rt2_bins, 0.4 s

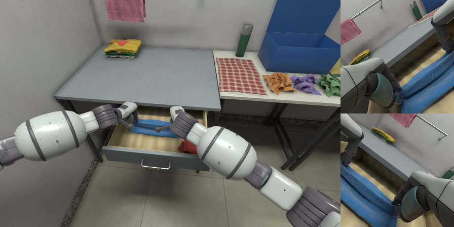R 799 52 714, 26 3 -97, 96 14 26, 0, tips 21 44 154, 30 64 155, 6 63 154. L 800 270 714, 25 -2 -97, -96 14 -26, 0, tips 21 -43 155, 29 -64 155, 6 -62 154. Base. Head 7 45. Camera 229 10 1355, 71 9 -70, 12 -99 0

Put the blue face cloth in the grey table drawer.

0 129 128 129 128 124 128 165 127 94 133 129 161 131 127 152 130 129 128 128 127 124 128 167 126 162 134 129 94 132 127 104 130 128 128 128 128 128
